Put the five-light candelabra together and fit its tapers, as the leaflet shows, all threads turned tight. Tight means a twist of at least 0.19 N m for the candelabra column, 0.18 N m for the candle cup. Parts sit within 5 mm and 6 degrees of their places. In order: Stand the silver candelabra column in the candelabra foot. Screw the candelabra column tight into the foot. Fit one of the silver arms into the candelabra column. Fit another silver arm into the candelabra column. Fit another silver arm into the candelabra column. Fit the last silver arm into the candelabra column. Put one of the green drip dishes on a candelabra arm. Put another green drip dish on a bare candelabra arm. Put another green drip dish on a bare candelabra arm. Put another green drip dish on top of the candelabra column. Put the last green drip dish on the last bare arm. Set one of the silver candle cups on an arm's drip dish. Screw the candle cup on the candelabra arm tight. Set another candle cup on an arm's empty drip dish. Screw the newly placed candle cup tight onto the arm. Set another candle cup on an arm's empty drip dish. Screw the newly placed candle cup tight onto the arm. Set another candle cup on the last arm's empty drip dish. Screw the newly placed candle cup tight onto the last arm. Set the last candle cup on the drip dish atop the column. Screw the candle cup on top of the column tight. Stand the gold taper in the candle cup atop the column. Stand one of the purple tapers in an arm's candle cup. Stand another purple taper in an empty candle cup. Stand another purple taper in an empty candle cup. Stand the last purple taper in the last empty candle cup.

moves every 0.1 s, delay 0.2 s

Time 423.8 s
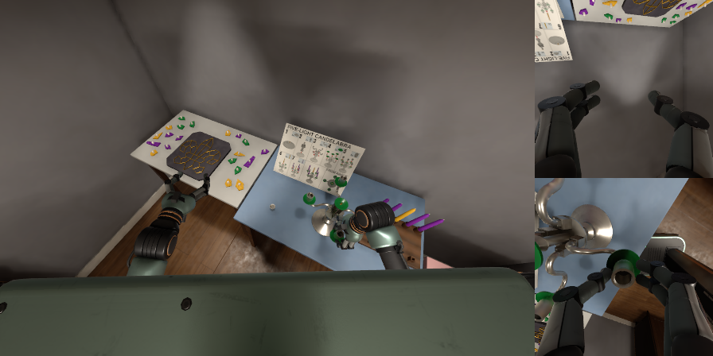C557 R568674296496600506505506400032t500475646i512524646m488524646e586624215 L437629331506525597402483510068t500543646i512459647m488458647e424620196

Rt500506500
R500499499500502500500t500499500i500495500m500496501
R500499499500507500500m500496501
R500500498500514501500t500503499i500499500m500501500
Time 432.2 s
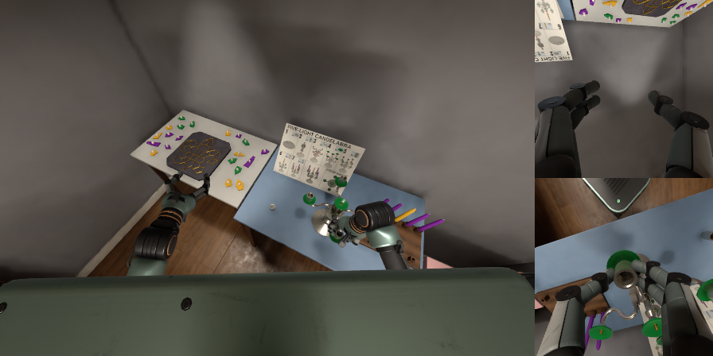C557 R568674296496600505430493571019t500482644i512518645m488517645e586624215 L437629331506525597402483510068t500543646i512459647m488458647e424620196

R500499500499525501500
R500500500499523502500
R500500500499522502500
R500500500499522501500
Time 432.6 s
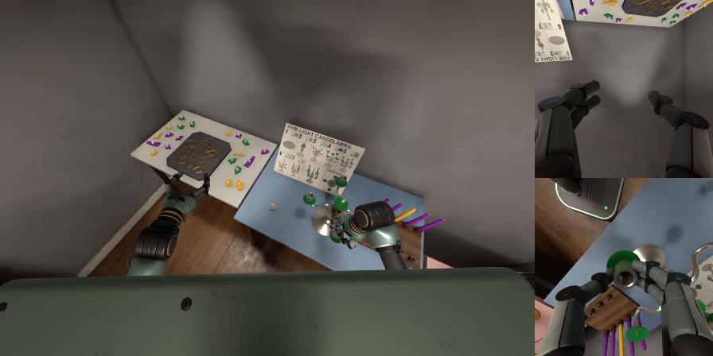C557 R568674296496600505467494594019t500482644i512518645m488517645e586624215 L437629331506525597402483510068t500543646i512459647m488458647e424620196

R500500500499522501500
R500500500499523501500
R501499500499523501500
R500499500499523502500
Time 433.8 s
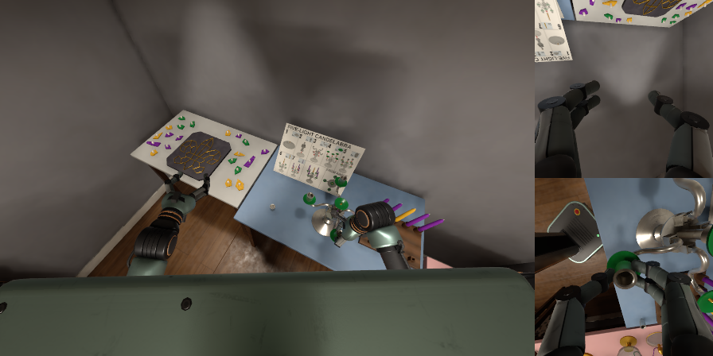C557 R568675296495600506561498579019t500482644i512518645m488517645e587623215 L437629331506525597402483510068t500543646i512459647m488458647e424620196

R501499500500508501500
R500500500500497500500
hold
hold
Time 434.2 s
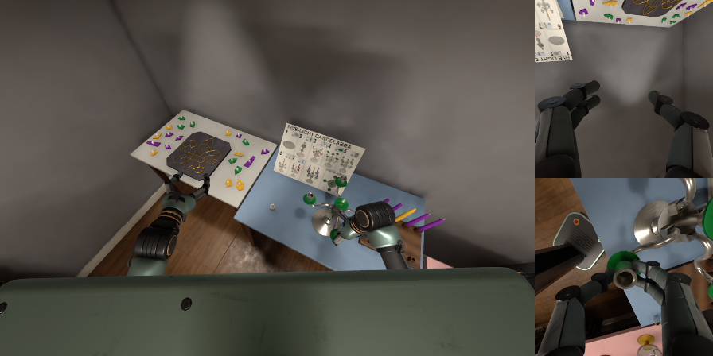C557 R569674296495600506572499570019t500482644i512518645m488517645e587624215 L437629331506525597402483510068t500543646i512459647m488458647e424620196

hold
hold
R500499500500506501500
R500499500500512501500
R500500500499515501500
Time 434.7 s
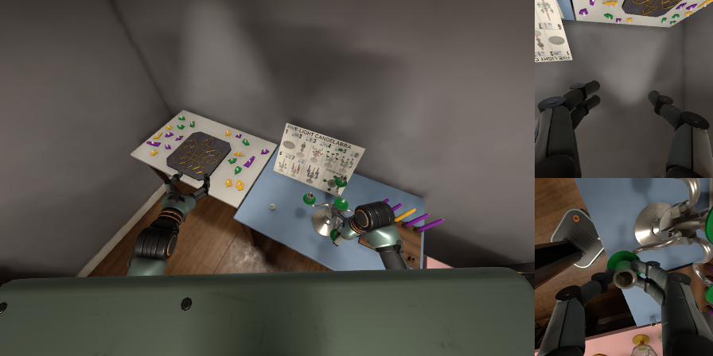C557 R568674296496600505570499571019t500482644i512518645m488517645e587624215 L437629331506525597402483510068t500543646i512459647m488458647e424620196

R500500499499516501500
R500500499499516501500
R500500499499516501500
R500499500499516501500
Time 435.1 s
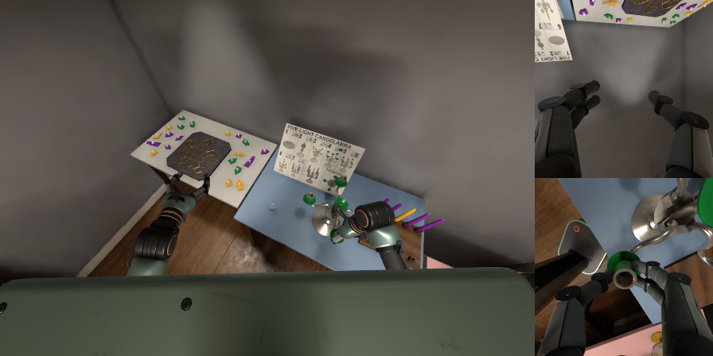C557 R568675296496600505584501554019t500482644i512518645m488517645e586624215 L437629331506525597402483510068t500543646i512459647m488458647e424620196

R500499500500515501500
R500500499500509501500
R501500499
hold
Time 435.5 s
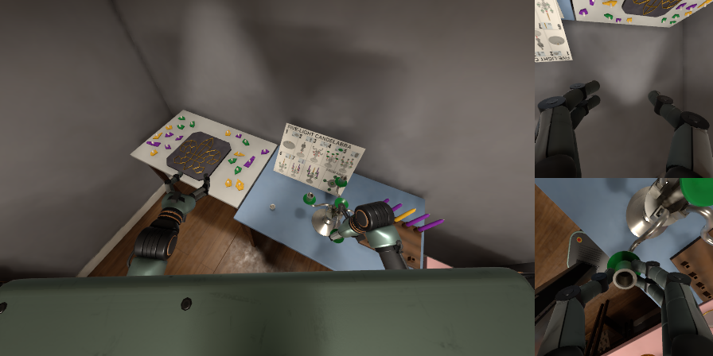C557 R568675296496600506592502538019t500481644i512518645m488517645e586624215 L437629331506525597402483510068t500543646i512459647m488458647e424620196

R500499499500501500500
hold
hold
R501499499500504501500
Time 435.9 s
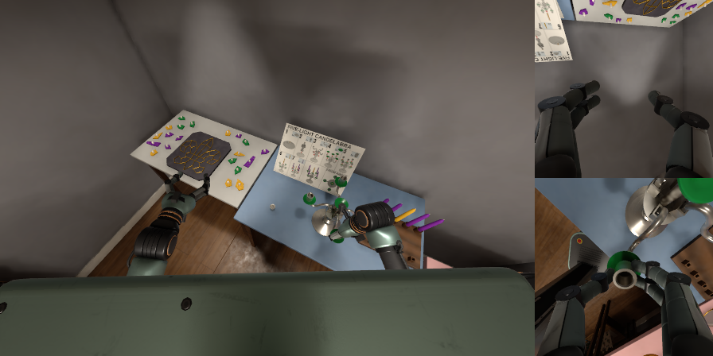C557 R568675296496600506593502537019t500481644i512518645m488517645e586624215 L437629331506525597402483510068t500543646i512459647m488458647e424620195

R501499499500507501500
hold
R500500499500503500500
hold
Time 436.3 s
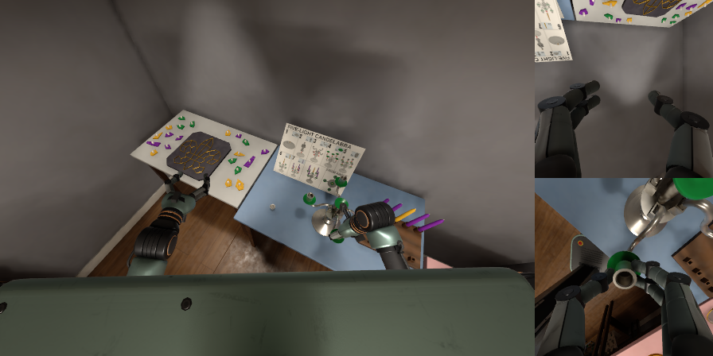C557 R568675296496600506595502532019t500481644i512518645m488517645e587624215 L437629331506525597402483510068t500543646i512459647m488458647e424620196

hold
Rt500516494i500488496m500489496
Rt500505498i500496499m500496499
Rt500499500i500501500m500501500
Rt500498500i500502500m500502500
Rt500498500i500503500m500503500
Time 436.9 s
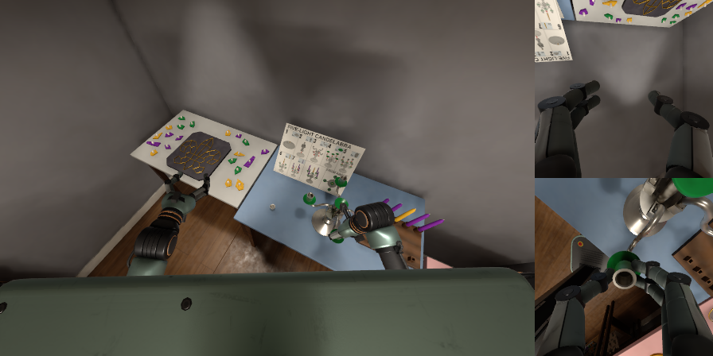C557 R568675296496600506595502531020t500480645i512518646m488517645e586624215 L437629331506525597402483510068t500543646i512459647m488458647e424620196

Rt500497500i500504500m500504500
Rt500493500i500508500m500508501
Ri500507501m500507501
Rt500495501m500506501
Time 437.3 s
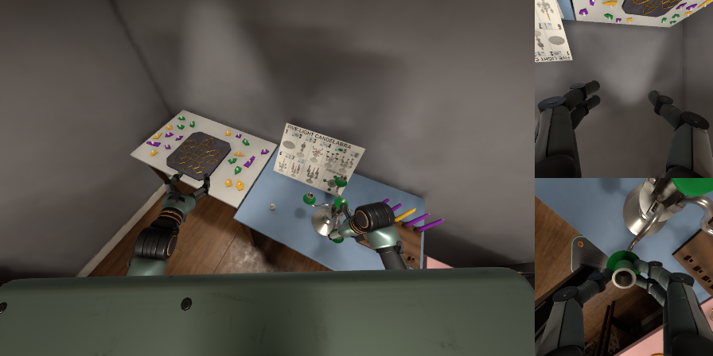C557 R568675296496600506595502531028t500477645i512522646m488521645e586624215 L437629331506525597402483510068t500543646i512459647m488458647e424620196

hold
hold
Ri500501500
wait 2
R500491500
R500484500
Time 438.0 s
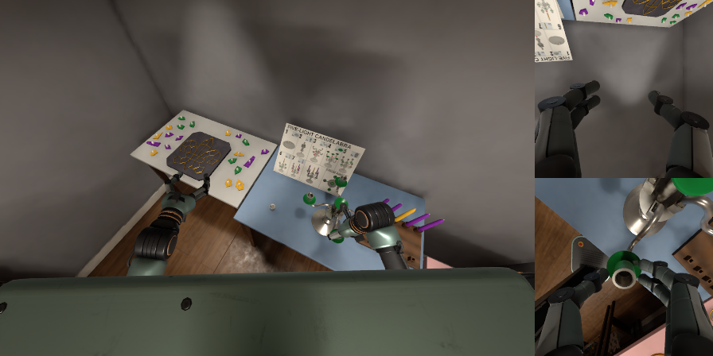C557 R568675296496600506595502531040t500470646i512528647m488528646e586624215 L437629331506525597402483510068t500543646i512459647m488458647e424620196

R501480498499497499500
R504480495498492497500
R516485485495481493500
R531495474492471489500
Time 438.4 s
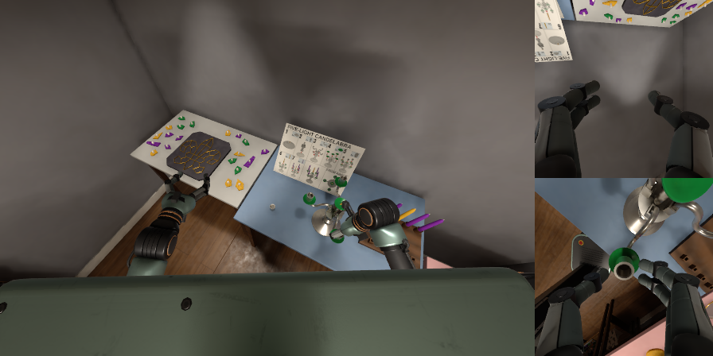C557 R569668295497600505594501534041t500470646i512528647m488528646e589623216 L437629331506525597402483510068t500543646i512459647m488458647e424620196

R546509470490466488500
R554522472490467490500
R557530476491473493500
R558534479492477495500
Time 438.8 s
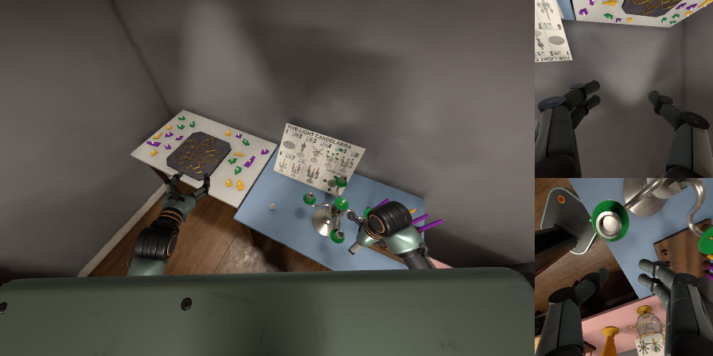C557 R584669285512599495572495569041t500470646i512528647m488528646e603615214 L437629331506525597402483510068t500543646i512459647m488458647e424620196

R556534481494482496500
R555533480495486497500
R557533478496490497500
R558532478497493498500
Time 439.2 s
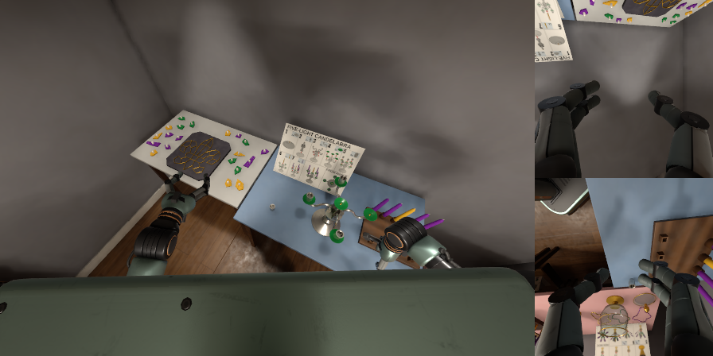C557 R608683276521597490547499588041t500470646i512528647m488528646e620597214 L437629331506525597402483510068t500543646i512459647m488458647e424620196

R559530477498497498500
R558529476499500498500
R557528476501504498500
R555527477501506498500
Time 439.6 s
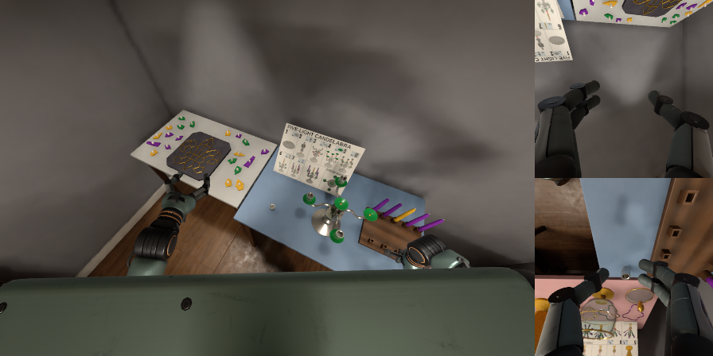C557 R633697267525596487539502592041t500470646i512528647m488528646e626589215 L437629331506525597402483510068t500543646i512459647m488458647e424620196

R542520482500504498500
R529514486500501498500
R517507492500500498500
R509504496
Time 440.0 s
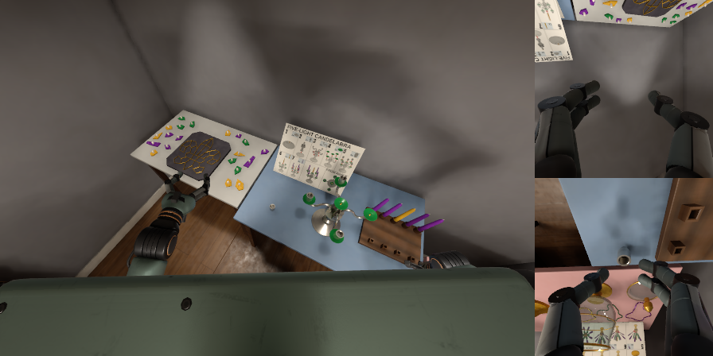C557 R655708258526595486545501589041t500470646i512528647m488528646e624593215 L437629331506525597402483510068t500543646i512459647m488458647e424620196

R504501499
R501500499
hold
hold
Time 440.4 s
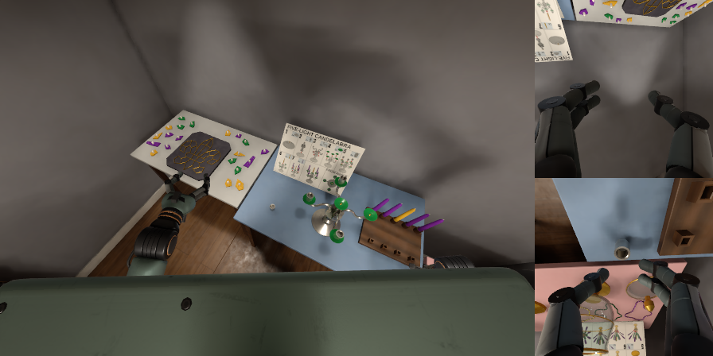C557 R658709257527595486545500589041t500470646i512528647m488528646e623594215 L437629331506525597402483510068t500543646i512459647m488458647e424620196

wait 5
R498510499500505499500
R498520498500509499500
R497523499500507500500
R499520499500503500500
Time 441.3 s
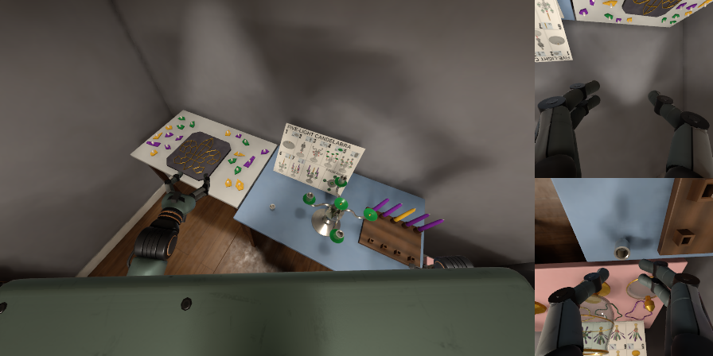C557 R657712256527595485549500587041t500470646i512528647m488528646e620599216 L437629331506525597402483510068t500543646i512459647m488458647e424620196

R499516500
R499513500
R499511500
R499508499
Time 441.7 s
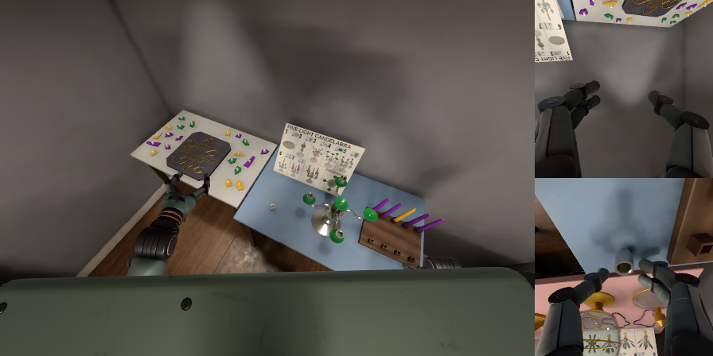C557 R657720256526595483553500585041t500470646i512528647m488528646e615606219 L437629331506525597402483510068t500543646i512459647m488458647e424620196

R499505499
R500502500
hold
R499499500
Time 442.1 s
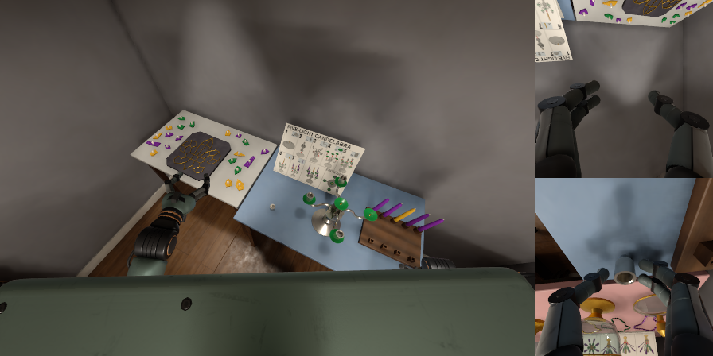C557 R657724256526595484553500585041t500470646i512528647m488528646e612609221 L437629331506525597402483510068t500543646i512459647m488458647e424620196

hold
hold
Rt500505500i500496500m500496500
Rt500512500i500488500m500488500
R500500499t500512500i500488500
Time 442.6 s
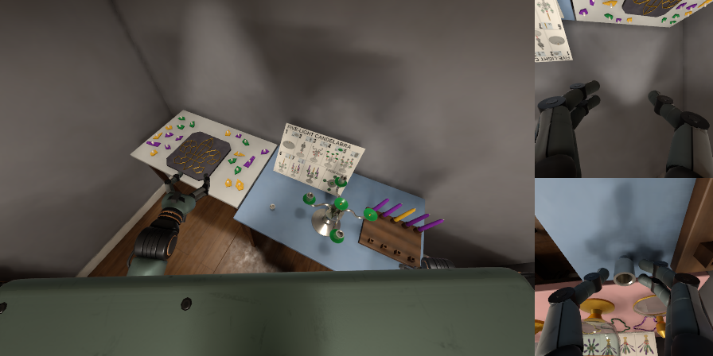C557 R657724256526595484553500585040t500471646i512528647m488528646e612609221 L437629331506525597402483510068t500543646i512459647m488458647e424620196

Rt500503499i500498500m500498500
Rt500510496i500494498m500494498
Rt500518492i500487495m500488495
Rt500521490i500483493m500484493
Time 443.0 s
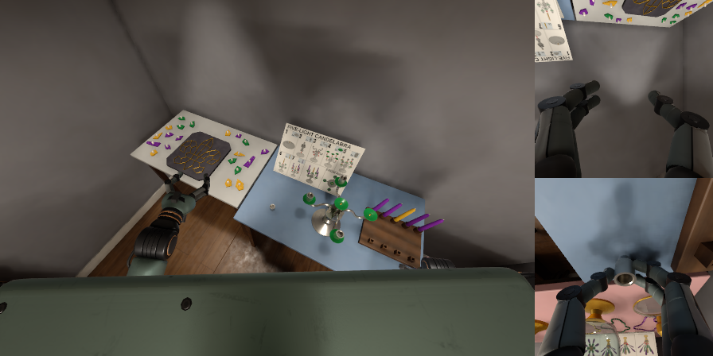C557 R657724256526595484553500585024t500479646i512521647m488520647e612610221 L437629331506525597402483510068t500543646i512459647m488458647e424620196

Rt500520491i500482493m500484494
Rt500521491i500481493m500482494
hold
Ri500481493
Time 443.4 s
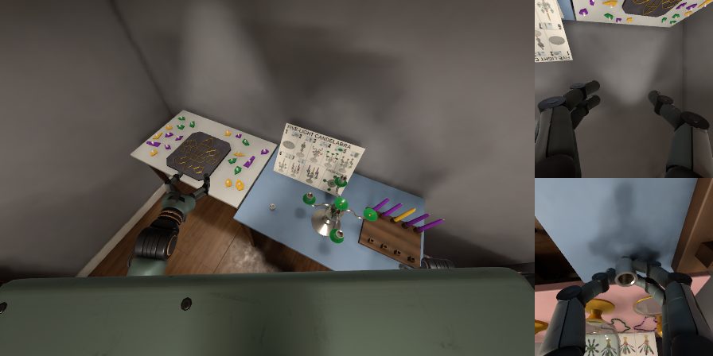C557 R657724256526595484553500585019t500482644i512520646m488518646e612610221 L437629331506525597402483510068t500543646i512459647m488458647e424620196

hold
hold
R500491500
R499482501500499500500t500520492i500482494m500484494
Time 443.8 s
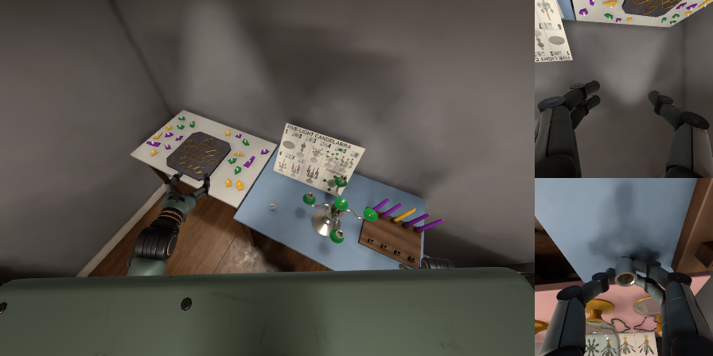C557 R657724256526595484553500585019t500482644i512519646m488518646e612610221 L437629331506525597402483510068t500543646i512459647m488458647e424620196

R497470504498492501500
R492463510497484502500
R484456523496478503500
R475453534496475504500t500518492i500484494m500485495
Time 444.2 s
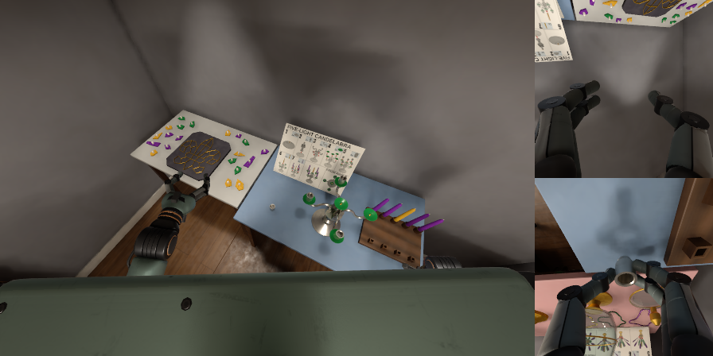C557 R657716257527595484546502589019t500482645i512519646m488518646e616604218 L437629331506525597402483510068t500543646i512459647m488458647e424620196

R469453543497476504500m500486495
R466456546497478503500t500517493
R466458547498482502500i500485494
R467459547500485501500
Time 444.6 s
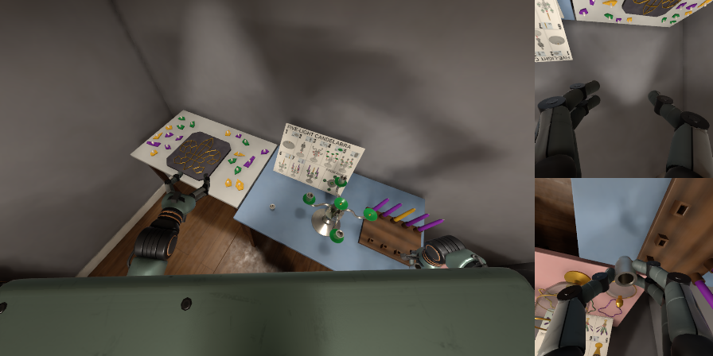C557 R646697272527596489513508599019t500482645i512519646m488518646e627589219 L437629331506525597402483510068t500543646i512459647m488458647e424620196

R466458548501488501500m500487495
R466458548502492501500
R466459547503497500500
R466461546504500500500
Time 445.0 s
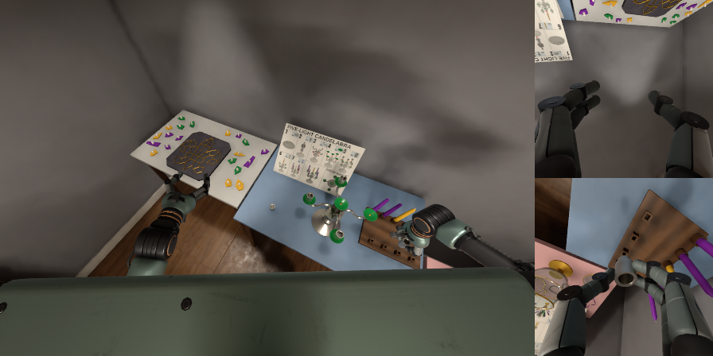C557 R632680292527596494492508599020t500482645i512519646m488518646e631586226 L437629331506525597402483510068t500543646i512459647m488458647e424620196

R468467544504502500500
R473476538504504499500
R480489527504505499500
R488501514503504500500
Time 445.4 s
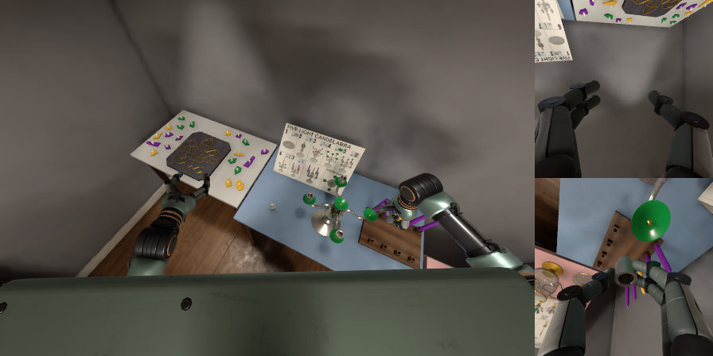C557 R619665311527596499493503600020t500482645i512519646m488518646e623600233 L437629331506525597402483510068t500543646i512459647m488458647e424620196

R494506505502502500500
R497504502
hold
R500500500501501500500
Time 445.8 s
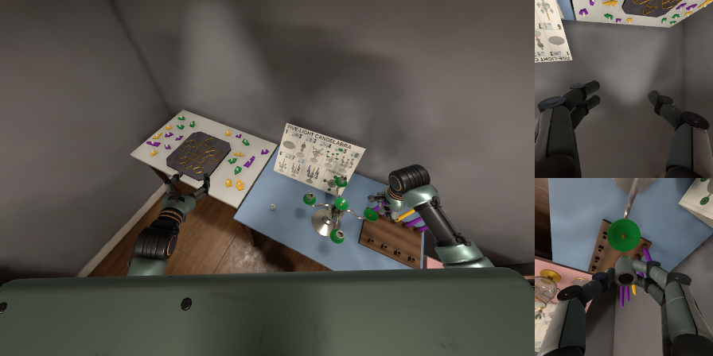C557 R614665317527596501497499600020t500482645i512519646m488518646e614611238 L437629331506525597402483510068t500543646i512459647m488458647e424620195

hold
hold
R499499499
hold
hold
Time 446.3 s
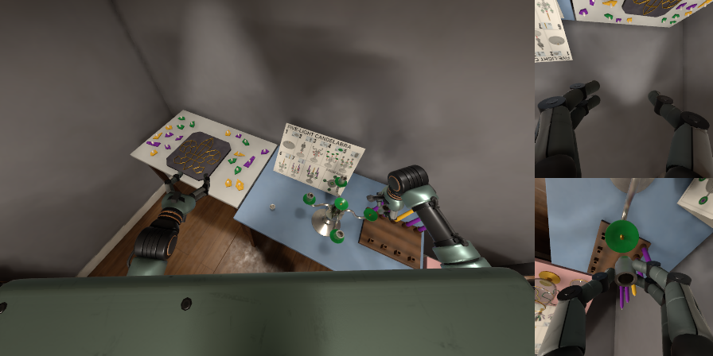C557 R614666318527596502498498600020t500482645i512519646m488518646e613612239 L437629331506525597402483510068t500543646i512459647m488458647e424620195

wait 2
R489502498500500501500
R480506496501500502500
R481509497
R490509498
R496507499
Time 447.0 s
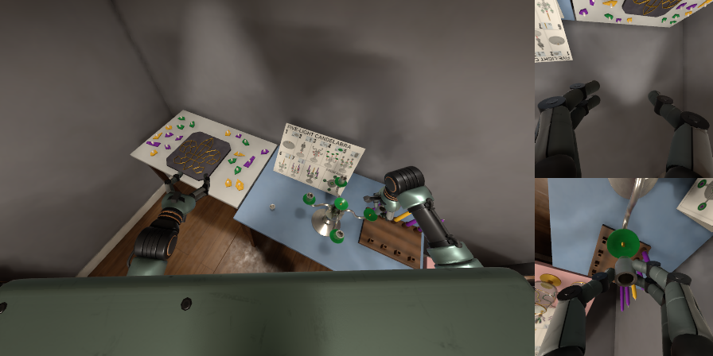C557 R610667317526597502498498600020t500482645i512519646m488518646e609614238 L437629331506525597402483510068t500543646i512459647m488458647e424620195

R498504499
R499502499
hold
hold
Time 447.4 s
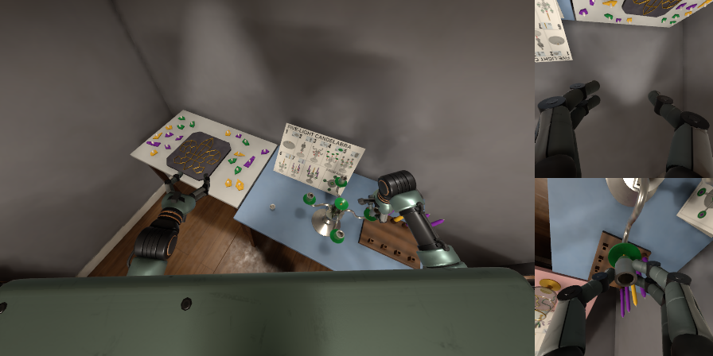C557 R608670317526597503498498600020t500482645i512519646m488518646e606617237 L437629331506525597402483510068t500543646i512459647m488458647e424620195

hold
hold
hold
R500499498
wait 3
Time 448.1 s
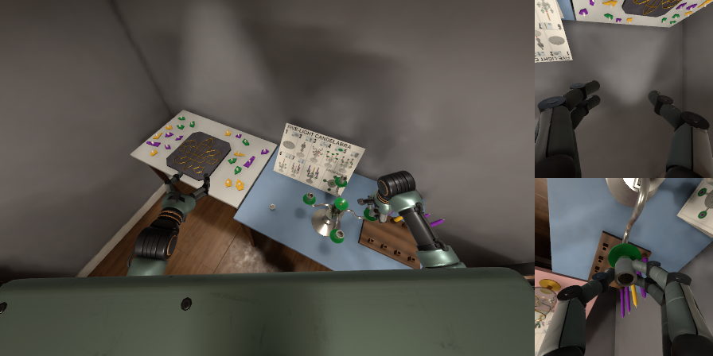C557 R608671317526597503498498600020t500482645i512519646m488518646e605617237 L437629331506525597402483510068t500543646i512459647m488458647e424620195

hold
R500500500501500501500
R500502500t500516494i500484494m500486495
R500503499
R499503499
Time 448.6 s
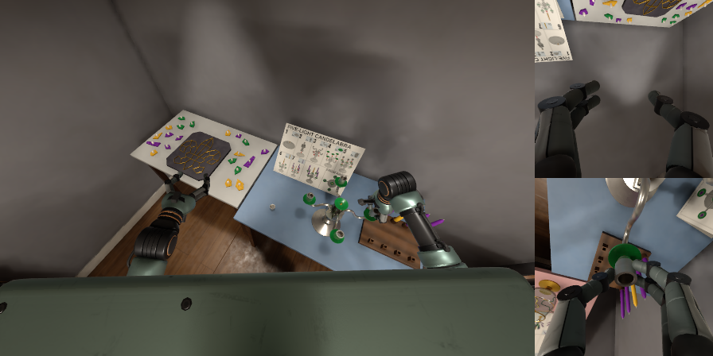C557 R608671317525597503498497600020t500482645i512519646m488518646e606617237 L437629331506525597402483510068t500543646i512459647m488458647e424620195

R499502499
R499502499
R500502499
R500502499
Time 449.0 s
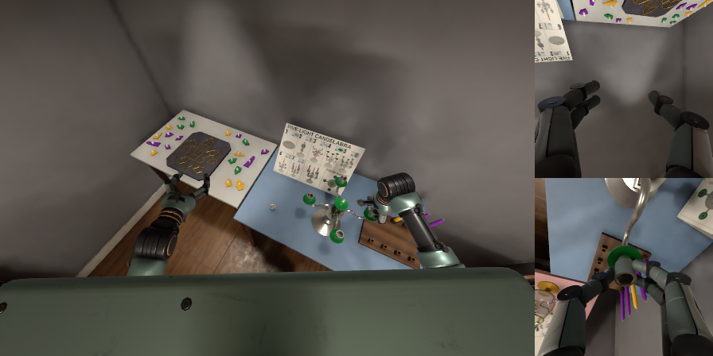C557 R608673317525597504498497600020t500482645i512519646m488518646e605617236 L437629331506525597402483510068t500543646i512459647m488458647e424620195

R500499499
hold
hold
hold
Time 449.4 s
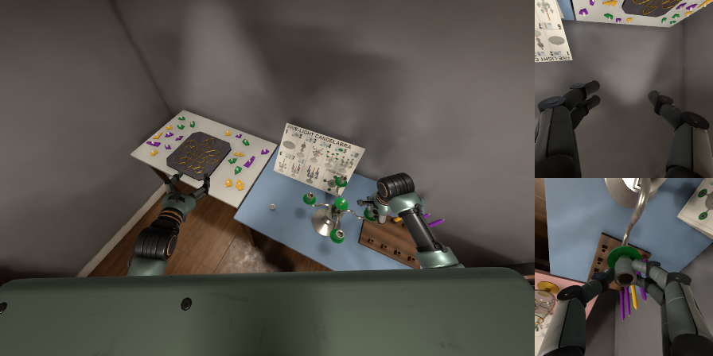C557 R608673317525597504498497600020t500481645i512519646m488518646e605618237 L437629331506525597402483510068t500543646i512459647m488458647e424620196

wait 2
Rt500510496i500490497m500492497
Rt500502499i500498499m500498499
Rt500499500i500501500m500501500
Rt500498500i500502500m500502500
Rt500497500i500503500m500503500
Rt500494500i500505500m500505500
Rt500492500i500508500m500508500
Ri500506500
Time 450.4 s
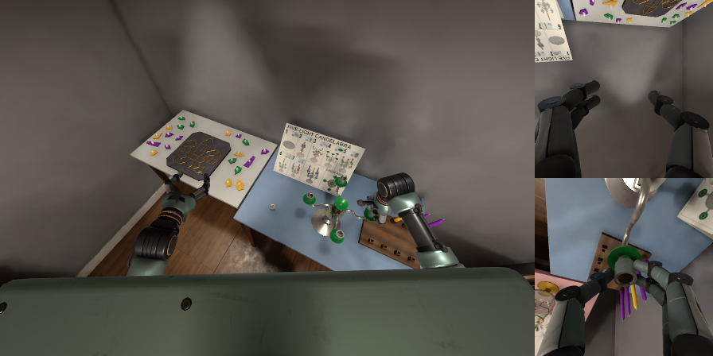C557 R608673317525597504498497600025t500479645i512522646m488520646e605618237 L437629331506525597402483510068t500543646i512459647m488458647e424620195

Ri500503500
hold
hold
hold
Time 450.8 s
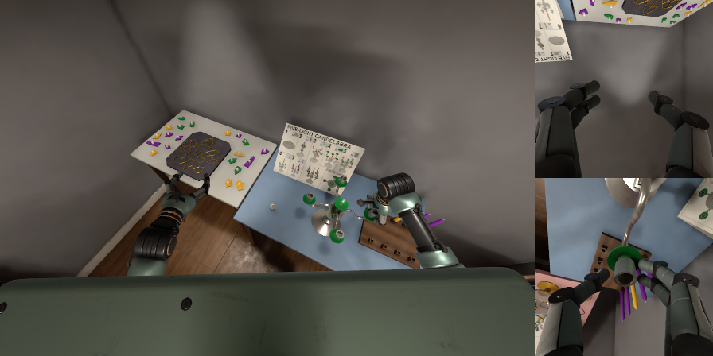C557 R608673317525597504498497600040t500471645i512528647m488528646e605618236 L437629331506525597402483510068t500543646i512459647m488458647e424620195

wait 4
R500499499500500503500
R501499499499499511500
R502499500498499517500
R503498500498500518500
R503498500499501515500
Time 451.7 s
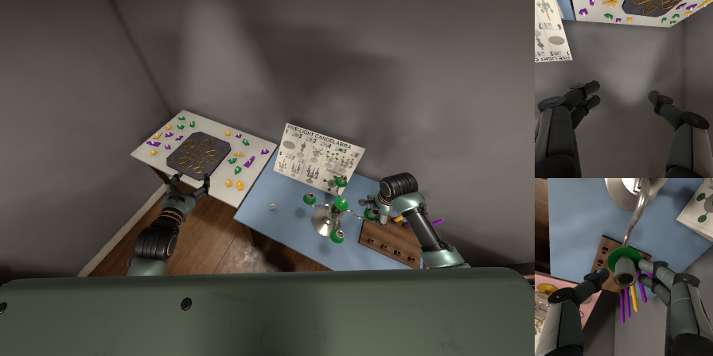C557 R608673317515599503497498600040t500471645i512528647m488528646e612612237 L437629331506525597402483510068t500543646i512459647m488458647e424620195

R501498500500500509500
R499498500500500504500
R499498499500500502500
hold
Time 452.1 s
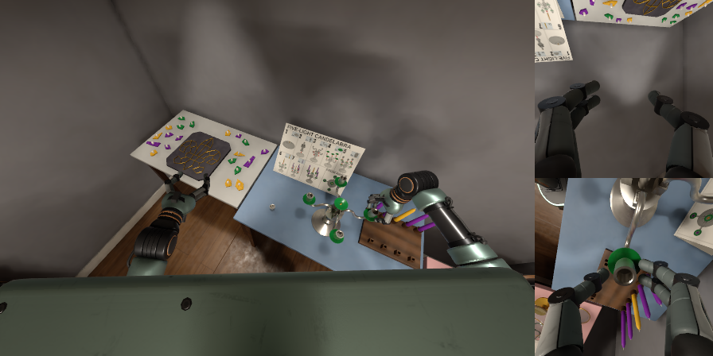C557 R608673317498600501498499600040t500471645i512528647m488528646e617607238 L437629331506525597402483510068t500543646i512459647m488458647e424620195

hold
hold
R499499499501479499500t500501500
R499499500502457499500t500505499i500496499m500496499
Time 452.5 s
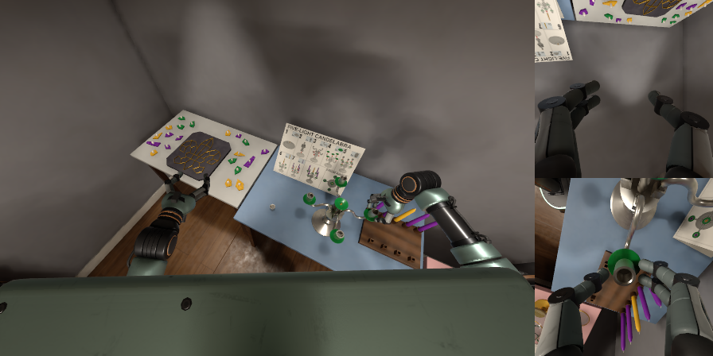C557 R608672317496600501498499600040t500471645i512528647m488528646e619606238 L437629331506525597402483510068t500543646i512459647m488458647e424620195

R498499500502447499500t500503500i500497500m500497500
R499499500502446500500t500505499i500495499m500496500
R499499499502447500500t500512497i500490498m500491498
R500499499502446499500t500501500i500499500m500499500
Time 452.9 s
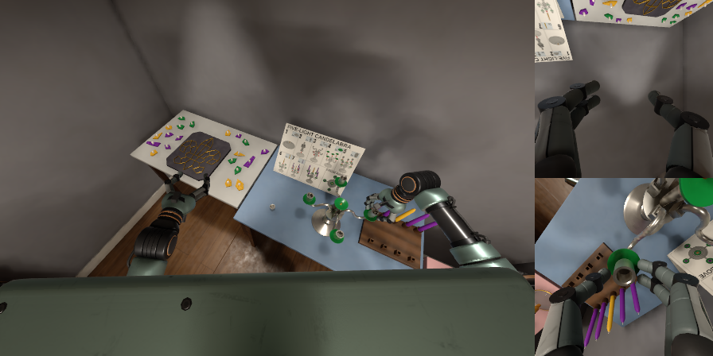C557 R608673318497600501451497587035t500474645i512526646m488526646e618606238 L437629331506525597402483510068t500543646i512459647m488458647e424620195

R500499499502446499500t500497501i500502501m500501501
R499498499502446499500t500494502m500504501
R499498499502447499500m500502501
R499499499502446499500
